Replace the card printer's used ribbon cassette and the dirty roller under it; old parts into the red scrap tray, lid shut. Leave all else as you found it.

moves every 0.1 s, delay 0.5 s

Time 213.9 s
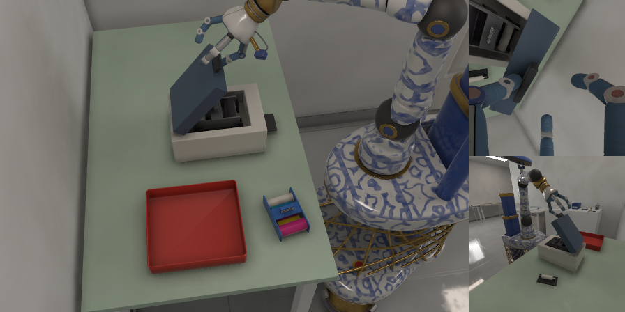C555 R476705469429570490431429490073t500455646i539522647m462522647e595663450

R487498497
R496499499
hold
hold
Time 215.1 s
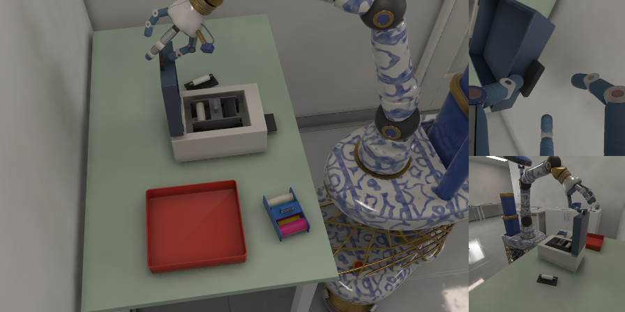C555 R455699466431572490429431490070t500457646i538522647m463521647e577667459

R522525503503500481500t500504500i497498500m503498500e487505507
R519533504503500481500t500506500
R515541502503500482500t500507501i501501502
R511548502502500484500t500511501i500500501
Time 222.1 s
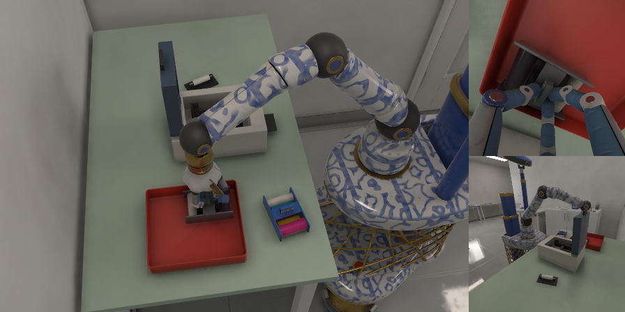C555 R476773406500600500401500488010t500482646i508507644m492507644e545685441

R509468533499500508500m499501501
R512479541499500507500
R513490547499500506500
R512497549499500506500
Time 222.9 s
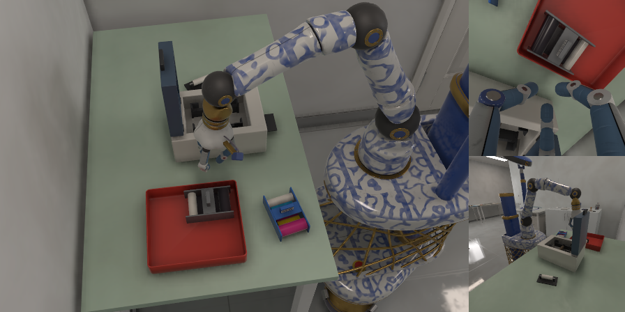C555 R481751424485599498402485487027t500478647i519511646m481511646e564671448

R501501549499500506500
R500510543499500507500
R500519534499500508500
R500522520499500506500
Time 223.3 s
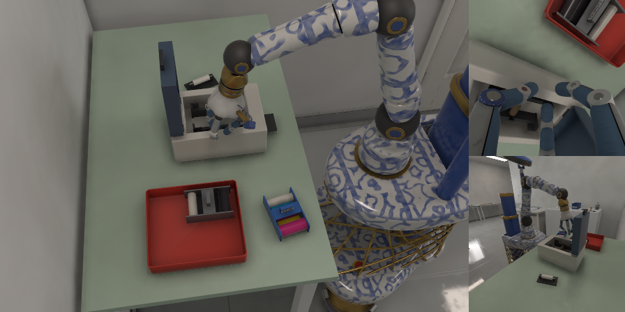C555 R485750446475597496404475488027t500478647i519511646m481511647e578666453

R500520508500500504500
R500512502500500503500
hold
hold
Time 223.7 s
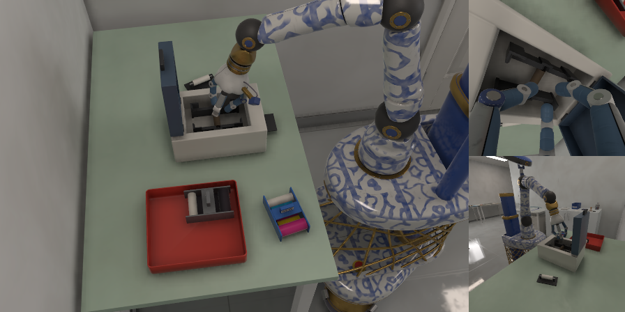C555 R486753466465594495407465487027t500478647i519511646m481511647e583665456

hold
R497507499
R493514499
R492516499
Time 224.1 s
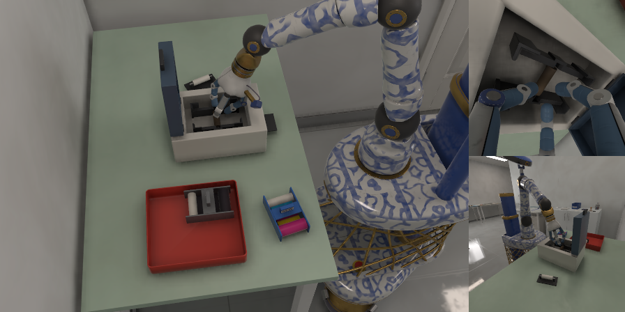C555 R486759470459591494410459487027t500478647i519511646m481511647e582665457

R493515499
R495512499
R496508499t500503500i499500501m502498500
R498504500t500505500i497498501m504497500
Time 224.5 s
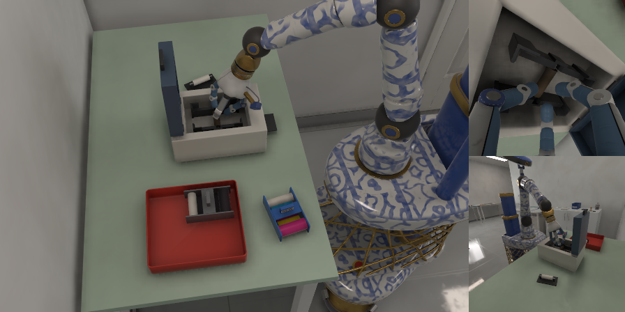C555 R485762470459591494410459488027t500478647i519511646m481511647e581666458

R499502500t500501500m503498500
Rt500504498i496498498m503498498
R500501500t500510495i490494494m509494494
Rt500512494i488493492m512492493
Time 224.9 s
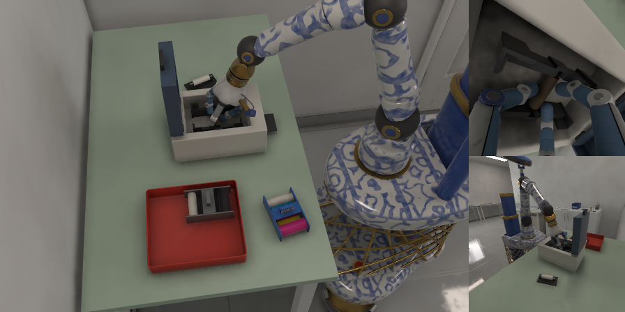C555 R482768470460591494410459487027t500478647i519511646m481511647e576668460

Rt500510496i491494495m509494495
R500498500t500510495m507494496
R500492500
R500483500m505494497
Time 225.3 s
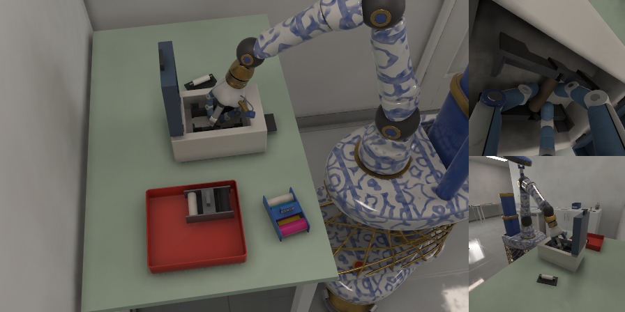C555 R481769470460591494410459487022t500479647i516510646m485510646e575668460

R500472499500500498500
R498463496501500495500
R496458487501500494500t500511495i495494496m505493496
R494458477501500494500t500513494i493493495m507492495
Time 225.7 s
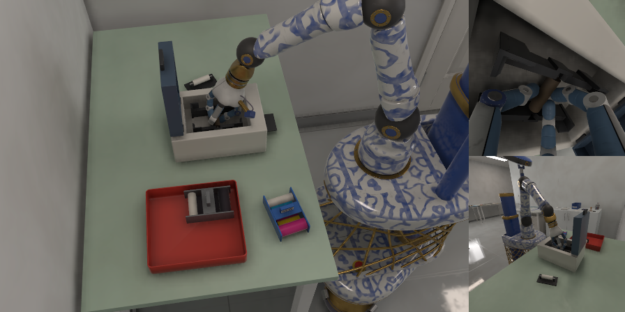C555 R481767470459591494410459488014t500480646i510509643m491509643e575668460

R492469465501500495500t500514494i492492494m509491494
R489482455501500497500t500515493i491492494
R487493450500500498500e486504496
R487499449500500499500i493492495
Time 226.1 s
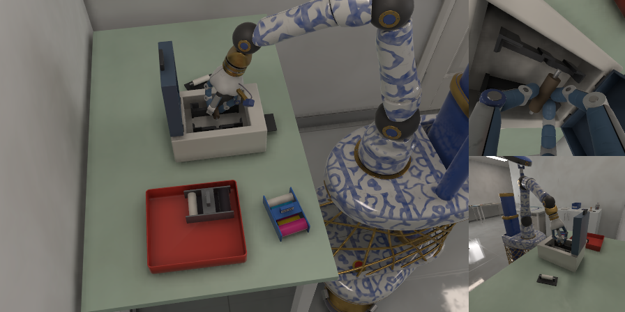C555 R481755468464593495408463487014t500480646i510509643m491509643e578666458

R486501449t500510496i499495499m502495498
R486501448500500500500
R486502449
R485502449500500499500
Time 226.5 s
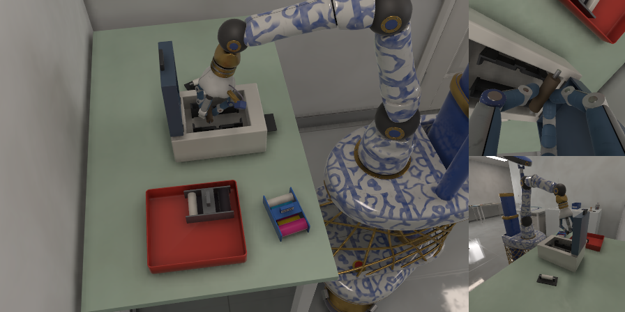C555 R477743451470595496406469487012t500480646i507508642m493508642e577667454

R484501449
R484501449
R484503450499500500500t500511495i497494497m504494497
R483507451500500499500t500513494i496493496m505493496
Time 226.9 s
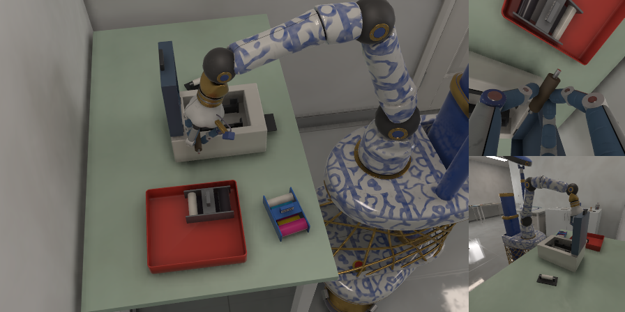C555 R471743428471596496405471487012t500480646i508508642m492509643e568670451

R484519456500500498500t500514493i494492495m507492494
R487531463500500497500t500515493i493492495m508491494
R491541475500500496500
R494546485500499495500
